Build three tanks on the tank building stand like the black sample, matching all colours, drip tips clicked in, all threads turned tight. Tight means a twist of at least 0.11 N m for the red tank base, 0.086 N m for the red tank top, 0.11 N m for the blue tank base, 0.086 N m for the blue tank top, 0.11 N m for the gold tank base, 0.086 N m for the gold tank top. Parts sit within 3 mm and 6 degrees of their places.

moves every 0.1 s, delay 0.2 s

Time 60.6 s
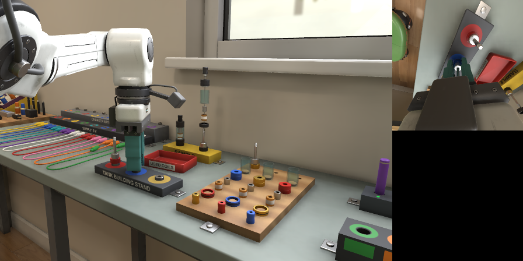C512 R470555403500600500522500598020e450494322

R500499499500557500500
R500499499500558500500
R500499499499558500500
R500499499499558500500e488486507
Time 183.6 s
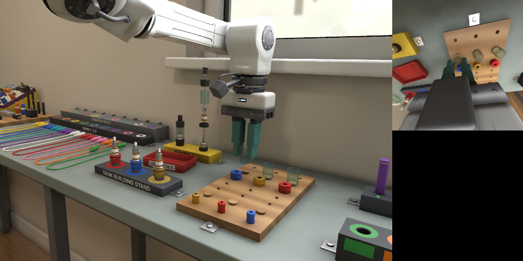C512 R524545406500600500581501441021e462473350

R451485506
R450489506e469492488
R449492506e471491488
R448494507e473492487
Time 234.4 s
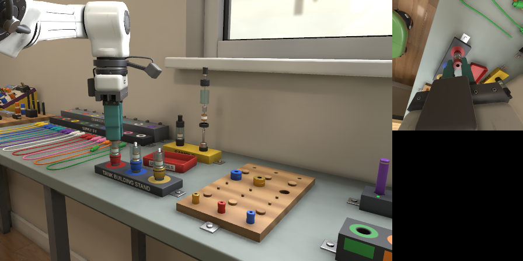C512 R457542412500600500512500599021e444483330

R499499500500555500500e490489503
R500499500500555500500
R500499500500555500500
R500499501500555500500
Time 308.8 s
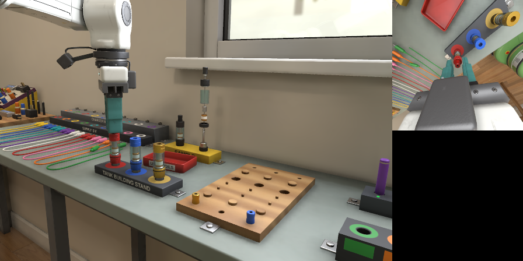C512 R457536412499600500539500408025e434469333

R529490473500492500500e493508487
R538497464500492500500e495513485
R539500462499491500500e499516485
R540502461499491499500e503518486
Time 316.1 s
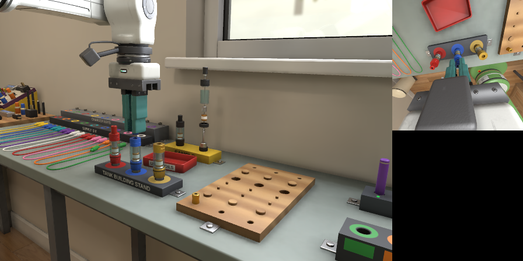C512 R470536402499600500581500441011e433472329

R500506500500515500500
R500507500500518500500
R500508500500519500500
R500508500500520500500
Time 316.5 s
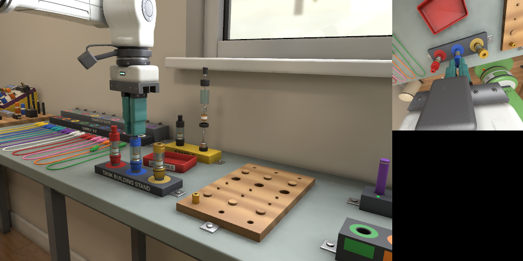C512 R470537403500600500570500428011e433472329

R500507500500520500500
R500507499500520500500
R500507499500518500500e499496502
R500506499499512500500
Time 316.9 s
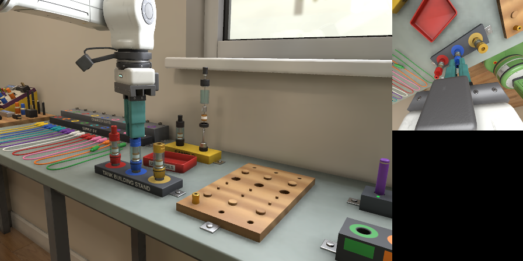C512 R470538403500600500547500412011e432471329

hold
hold
hold
R500503500
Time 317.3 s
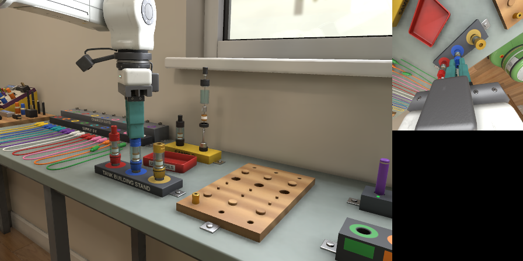C512 R470538403500600500537500407011e432469330

R500501500
R500499500
R500498500
hold
hold
R500498500500500500514
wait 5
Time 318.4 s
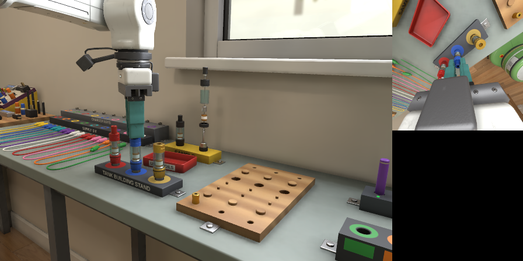C512 R470538403500600499537499407023e432469330

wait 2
R500489499501495500500
R502480497501490500500
R512481486500487500500
R524491473499487500500
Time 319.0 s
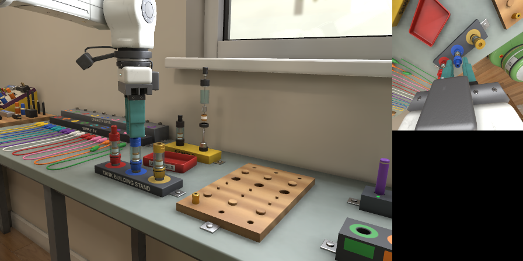C512 R470535402500600500542500409025e431468330

R531499465500487501500
R533505462500487501500e502516488
R534510461500487500500e504518488
R533514462499488500500
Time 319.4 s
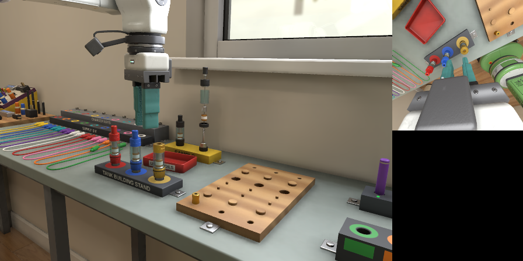C512 R481532392499600501558501419025e431473325

R532520464499488500500
R529526467500487500500
R522530475500487500500
R515531483500488500500
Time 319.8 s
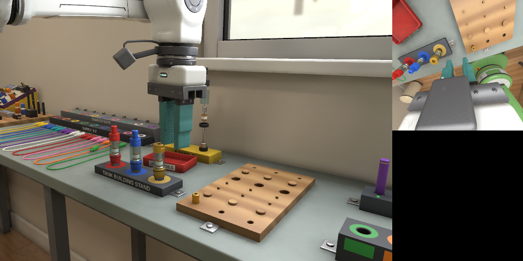C512 R495539377499600500572500431025e435483320

R508526491
R503518496
R500508500500500500500
hold
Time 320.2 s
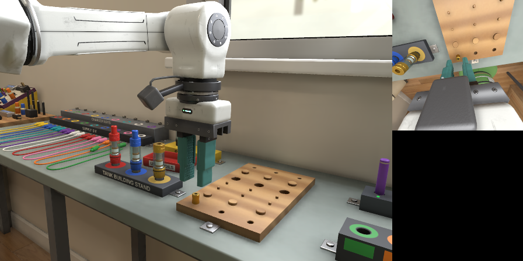C512 R501551371499600500581501441025e439490315

R500500500
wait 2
R500506500
R499512500
R499512500
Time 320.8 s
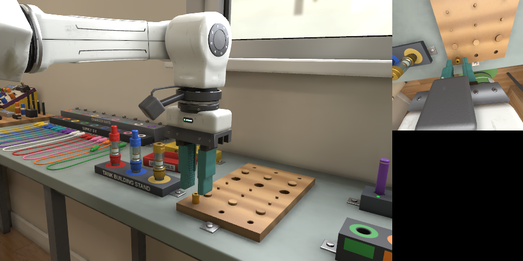C512 R501552371499600500581501441025e440490315

R500507500
R500504499
hold
R500500500
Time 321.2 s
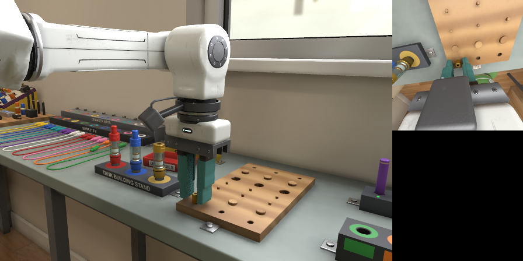C512 R501556371499600500581501441025e440491314

R500499500500500499482
hold
R500500500
hold
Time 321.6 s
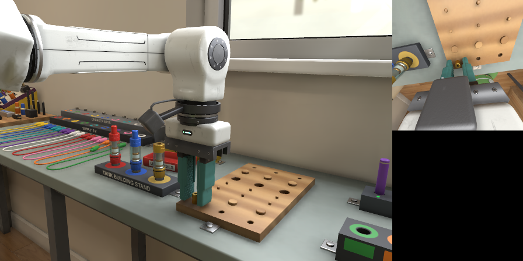C512 R501557370500600500581500441025e440492314

hold
hold
hold
hold
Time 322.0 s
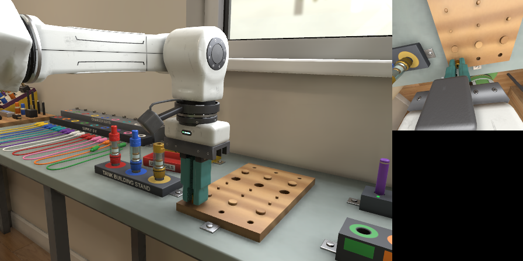C512 R501557370500600500581500441011e440492314

R500490500
R500479500
R498467503
R495461508
R489461516
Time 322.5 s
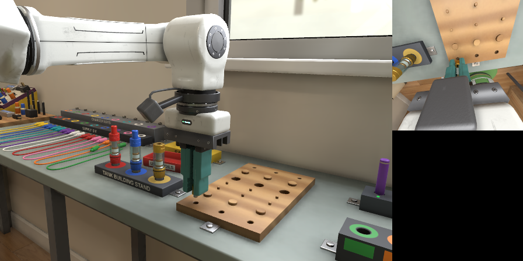C512 R501549371500600500581500441011e439489315

R482466524e491479517
R477475531e491478516
R474484534
R475493533
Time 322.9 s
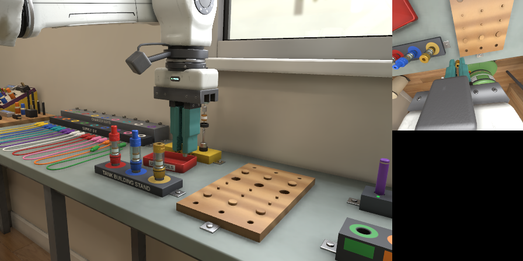C512 R493535380500600500581500441011e435481322

R479500529
R485505520
R491506512
R496505505
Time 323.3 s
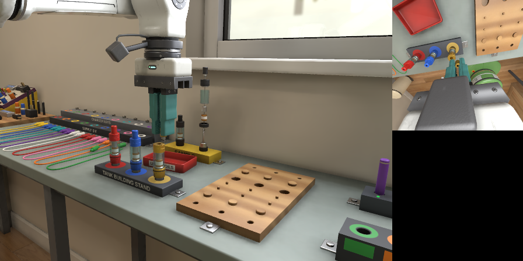C512 R484534391500600499581499441011e434477325

hold
hold
hold
R501501499
R501502499
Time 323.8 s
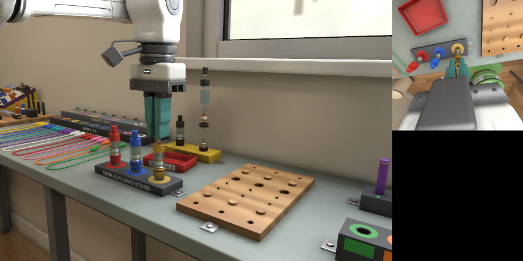C512 R483535393500600500581500441011e434477325

R500503500
R500504500500501500500
R500505500500507500500
R500506500500514501500
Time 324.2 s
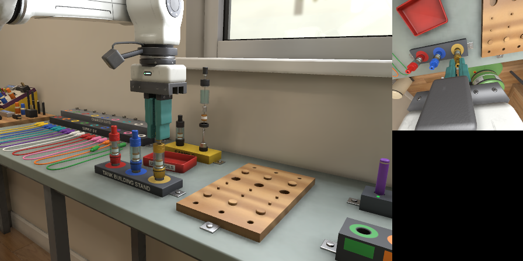C512 R483536393500600500580500440011e435478325

R500507499500519500500
R500509499500520500500
R500510500499519500500
R500510500499519501500e498495504
